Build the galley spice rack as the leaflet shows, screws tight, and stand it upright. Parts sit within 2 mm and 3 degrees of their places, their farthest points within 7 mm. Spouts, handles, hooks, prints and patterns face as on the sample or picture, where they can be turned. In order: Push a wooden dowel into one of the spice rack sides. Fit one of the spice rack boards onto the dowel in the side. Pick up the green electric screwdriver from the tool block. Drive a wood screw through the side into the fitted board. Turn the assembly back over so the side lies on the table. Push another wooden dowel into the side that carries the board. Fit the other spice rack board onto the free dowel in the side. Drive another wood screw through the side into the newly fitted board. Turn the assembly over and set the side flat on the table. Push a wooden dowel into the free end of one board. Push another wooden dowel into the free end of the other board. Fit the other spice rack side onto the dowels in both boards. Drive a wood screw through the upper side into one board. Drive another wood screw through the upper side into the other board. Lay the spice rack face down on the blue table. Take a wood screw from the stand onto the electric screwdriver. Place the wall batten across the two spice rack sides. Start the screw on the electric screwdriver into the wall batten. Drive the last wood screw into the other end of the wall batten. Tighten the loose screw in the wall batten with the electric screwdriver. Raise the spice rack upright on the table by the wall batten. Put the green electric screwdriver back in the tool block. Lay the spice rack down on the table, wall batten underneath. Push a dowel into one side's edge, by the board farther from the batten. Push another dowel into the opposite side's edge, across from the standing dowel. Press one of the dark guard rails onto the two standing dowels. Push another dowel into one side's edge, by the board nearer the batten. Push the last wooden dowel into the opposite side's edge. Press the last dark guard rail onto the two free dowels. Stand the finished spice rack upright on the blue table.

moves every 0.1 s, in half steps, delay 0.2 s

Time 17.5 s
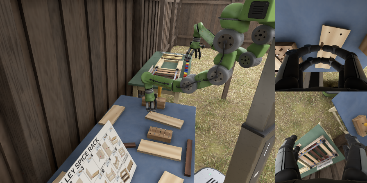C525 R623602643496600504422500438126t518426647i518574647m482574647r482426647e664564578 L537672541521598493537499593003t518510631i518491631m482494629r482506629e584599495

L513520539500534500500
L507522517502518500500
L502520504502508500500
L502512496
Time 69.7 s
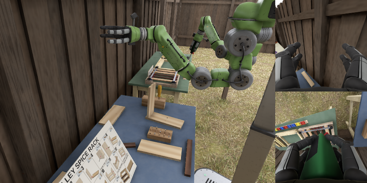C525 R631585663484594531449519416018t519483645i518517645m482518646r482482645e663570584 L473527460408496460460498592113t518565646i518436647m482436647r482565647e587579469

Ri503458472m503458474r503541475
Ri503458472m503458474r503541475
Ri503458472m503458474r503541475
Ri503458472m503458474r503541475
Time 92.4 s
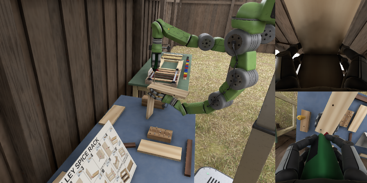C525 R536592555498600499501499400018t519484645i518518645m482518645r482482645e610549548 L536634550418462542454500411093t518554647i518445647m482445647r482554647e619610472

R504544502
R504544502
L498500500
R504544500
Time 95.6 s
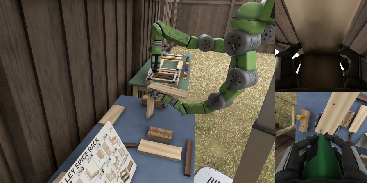C525 R536595556498600499502499400018t519484645i518518645m482518645r482482645e610550548 L536634550418462542454500411093t518554647i518445647m482445647r482554647e619610471

R506546502
hold
hold
hold
hold
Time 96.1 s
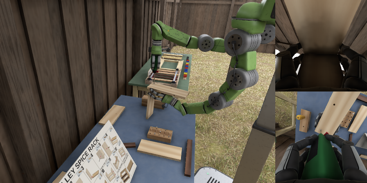C525 R536595556499600499503499400018t519484645i518518645m482518645r482482645e610550548 L536634550418462543454500411093t519554647i518445647m482445647r482554647e619610471

R506534502
R506522502
R504508502
R504492500
R506476500
R508464497
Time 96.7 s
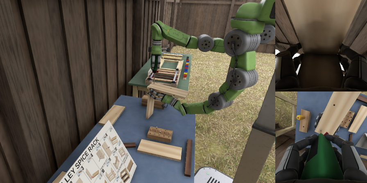C525 R536595556499600499503499400018t519484645i518518645m482518645r482482645e611550548 L536634550418462543454500411093t518554647i518445647m482445647r482554647e619610471

R508472497
R506486498
hold
hold
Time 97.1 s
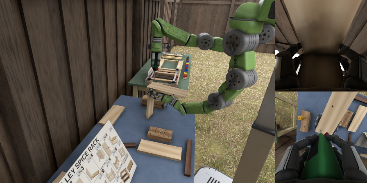C525 R536590556500600499501499400018t519484645i518518645m482518645r482482645e611547548 L535634550417462542455500411093t518554647i518445647m482445647r482554647e619610471

R504498502
hold
R504488500
R504470500502502500500
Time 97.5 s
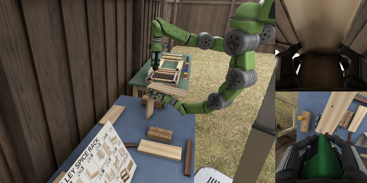C525 R536590556500600499501499400018t519484645i518518645m482518645r482482645e611547548 L535634550417462542455500411093t518554647i518445647m482445647r482554647e619610471

R501450510506504502500
R496440526514506505500
R498442552521508508500 L502488500
R504454582525512510500 L500468498
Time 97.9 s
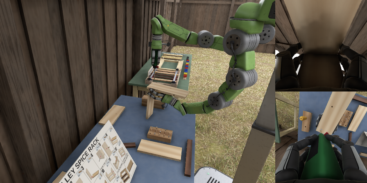C525 R536585556500600501499501400018t519484645i518518645m482518645r482482645e610543548 L535634550417462542455500411093t518554647i518445647m482445647r482554647e619610471

R520470605523514512500 L500456496508500493500
R539482613521516514500 L502462496517504485500
R559490612517520513500 L505474492526506478500
R572492605513522513500 L503482486532506471500
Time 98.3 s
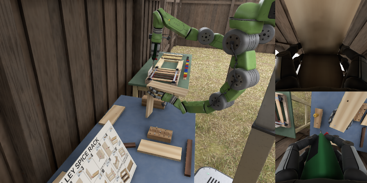C525 R535576570495599515492515401018t519484645i518518645m482518645r482482645e612541551 L535630549417463542455501411093t518554647i518445647m482445647r482554647e621609468

R578494598511520513500 L500486480534506469500
R581496594509520513500 L500490476536506469500
R585494592507522513500 L500494474538506469500
R587492590507524513500 L498498478538504469500
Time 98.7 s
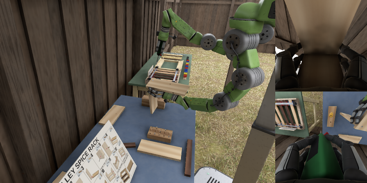C525 R546574593487595527476524406018t519484645i518518645m482518645r482482645e622551559 L534626547413470538454526415093t518554647i518445647m482445647r482554647e624607463

R591492589505524514500 L499502482538504469500
R593490585503522512500 L501506486538504471500
R595490583501522512500 L501510488540504471500
R596488581501524512500 L499514492540502473500
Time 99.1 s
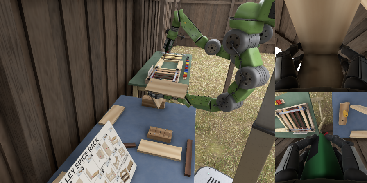C525 R563573613482592535459525412018t519484645i518518645m482518645r482482645e633560566 L534626542409479535460558429093t518554647i518445647m482445647r482554647e626606459

R596486579501524512500e549514532 L500518494540502473500
R596484577501524512500e551504532 L500522496540502473500
R598484575501524510500e547504533 L500526496540502471500
R600484573499526510500 L500530498540502471500
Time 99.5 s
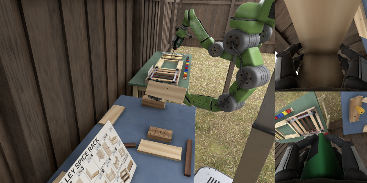C525 R585571633479590539441521422018t519484645i518518645m482518645r482482645e644565573 L533630540406489533474585454093t518554647i518445647m482445647r482554647e627606458

R600484571499524510500 L500532500540500473500
R600482571499524512500 L500532502540500473500
R593484563497522510500 L502536504540500473500
R585482556497520508500 L502536504540500473500
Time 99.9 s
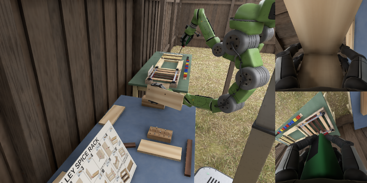C525 R603568648479588542428515432018t519484645i518518645m482518645r482482645e654566580 L533636540405497532489597478093t518554647i518445647m482445647r482554647e626607458

R572484545496518506500 L502538504540498473500
R561484535498516506500 L500538504542496473500
R548486524498512504500 L500538506542496471500
R535488517498508502500 L502538506540496471500
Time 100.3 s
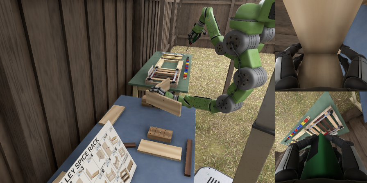C525 R622566661479588543418508443018t519484645i518518645m482518645r482482645e662565588 L533644541405504532507599508093t518554647i518445647m482445647r482554647e625609460

R523492508498506502500 L504538506540496471500
R512494501 L505538508540496471500
L503536510540496471500
L503538508538494471500
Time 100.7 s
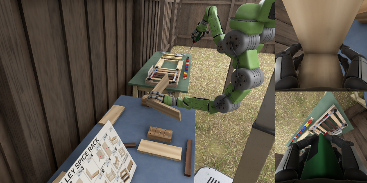C525 R631564668480588543413504451018t519484645i518518645m482518645r482482645e666563591 L533654543406514532527587540093t518554647i518445647m482445647r482554647e624610462

L503538508538494471500
L505538508540494471500
L505536508540494471500
L505534508538492471500
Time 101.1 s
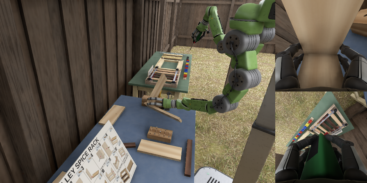C525 R632564668480588543413504451018t519484645i518518645m482518645r482482645e666563591 L534663546409523534540565564093t518554647i518445647m482445647r482554647e623611465

L504534506538492471500
L504534506536494471500
L504530504532494473500
L504526502528494476500
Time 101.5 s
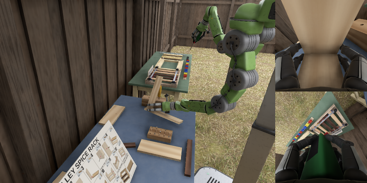C525 R632564668480588543413504451018t519484645i518518645m482518645r482482645e666563591 L534670548412530536546539580093t518554647i518445647m482445647r482554647e622613466

L502522500525494480500
L502518498523494482500
L502520498515496487500
L502526498508500493500
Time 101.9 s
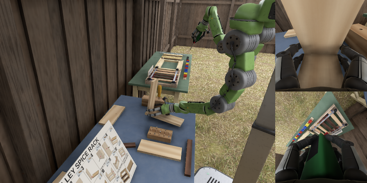C525 R632564668480588543413504451018t519484645i518518645m482518645r482482645e666563591 L535677549416536540547511588093t518554647i518445647m482445647r482554647e621614467

L502532496
L502526498500500498500
L500516498
hold
